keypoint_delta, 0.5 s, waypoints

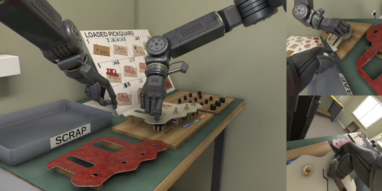R 42 244 652, 0 100 -5, -16 -5 -99, 14, tips 14 21 91, 14 60 92, 5 36 62, -8 33 56, -18 32 50. L -115 207 615, -11 99 9, -62 0 -78, 0, tips 28 -66 80, 24 -92 102, 5 -33 54, -8 -32 50, -19 -32 46. Base. Camera 273, 0 26 96, 100 -1 0

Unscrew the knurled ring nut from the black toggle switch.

R508499500508500487468500523t500501500i500497499m500500500r500500500l500500499 L501500500496500497502500504t500500500i500501500m500500500r500500500l500500500 B500500500
